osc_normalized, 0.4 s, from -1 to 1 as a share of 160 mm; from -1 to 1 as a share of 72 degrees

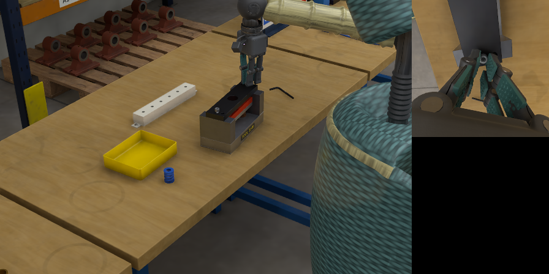R 739 -269 140, 0 1 -100, 99 -14 0, 12. Base. Camera -605 1041 1051, 66 -55 -51, -65 -76 -3

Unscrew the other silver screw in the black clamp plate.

[0.066, 0.022, 0.000, 0.000, -0.004, 0.595, 0.86, 0.000, 0.000, 0.001]
